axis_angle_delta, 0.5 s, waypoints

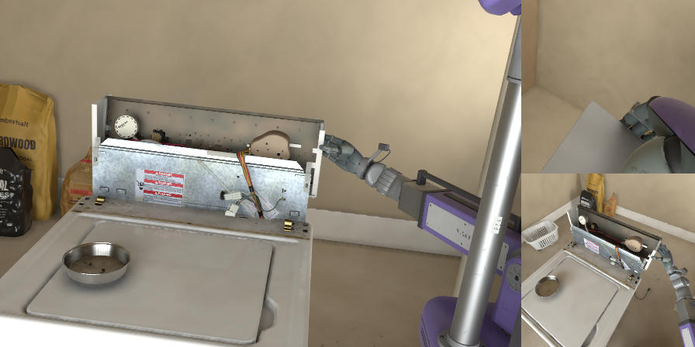R 630 466 1138, -11 96 26, 99 10 2, 93, tips 18 -18 120, 15 109 114, 0 104 123, -15 107 118, -28 103 97. Camera -1043 518 1636, 94 6 -35, 10 -99 9

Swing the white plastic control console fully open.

position: 0.1 -1.9 0.3; rotation: -0.39 -0.77 -0.51 0.9; thumb: 0.1 -0.6 -0.6; index: 0.3 1.1 -0.7; middle: 0.2 1.0 -0.5; ring: 0.1 0.9 -0.6; little: 0.0 0.9 -0.6
